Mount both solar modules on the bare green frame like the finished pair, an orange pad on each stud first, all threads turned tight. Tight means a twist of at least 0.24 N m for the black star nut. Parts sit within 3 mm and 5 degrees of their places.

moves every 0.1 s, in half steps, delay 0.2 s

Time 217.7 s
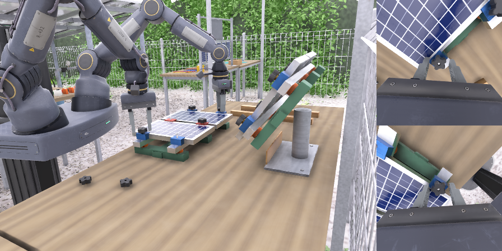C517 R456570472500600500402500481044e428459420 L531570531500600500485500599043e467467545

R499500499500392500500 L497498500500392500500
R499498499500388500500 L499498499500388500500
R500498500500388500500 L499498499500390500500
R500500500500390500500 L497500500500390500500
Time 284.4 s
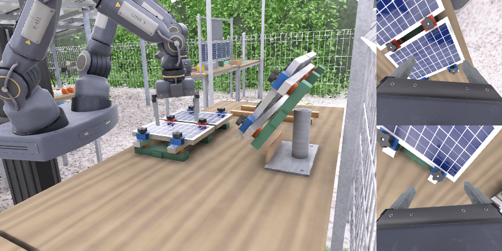C517 R488558451501600500597499526110e427455429 L491548528501600499455501589109e433440550

R501476490500418500500 L505492507
R501476490499422499500
R501476490499422499500 L497498500
R501476490500422500500
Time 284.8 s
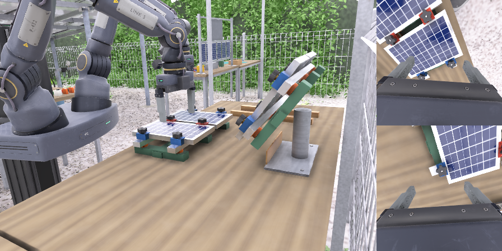C517 R489553449500600500564499577110e426456423 L494545531501600499455501589109e433440552

R501476490500422500500
R502478491500426500500
R501480493500434500500
R500486494499450499500
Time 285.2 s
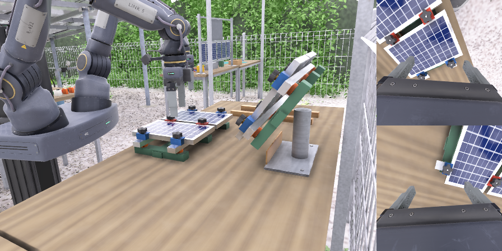C517 R490548447501600500510500599110e424456418 L494544531501600499454501589109e433440552

R500490497499466499500e502508489
R499494499500480500500
R499496499499490501500
R497496500500496500500
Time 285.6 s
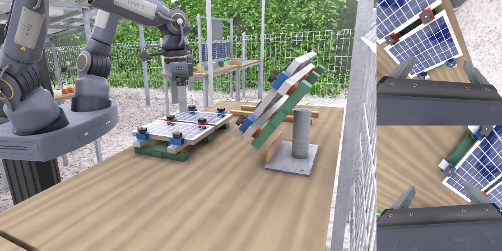C517 R491545446501600500478500598110e423458415 L493544531501600499454501589109e433440552

hold
hold
hold
hold
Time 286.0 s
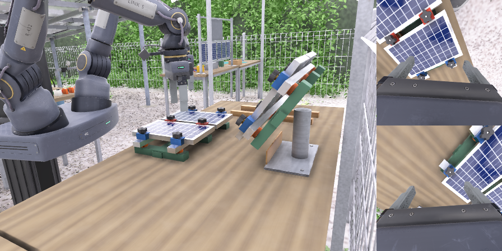C517 R491544446501600500473500596110e423458414 L494544531501600500454501589109e433440552

hold
hold
hold
hold
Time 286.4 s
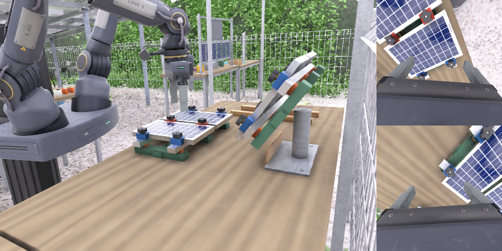C517 R491544446501600500473500596110e423458414 L494545531501600500454501589109e433440552

hold
hold
hold
hold
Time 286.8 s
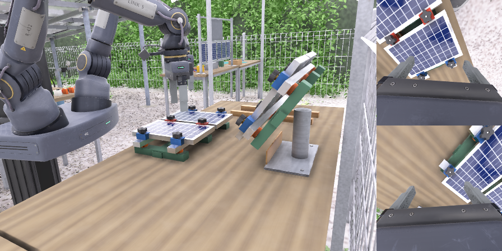C517 R491544446501600500473500596110e423458414 L494545531501600500454501589109e433440552

done
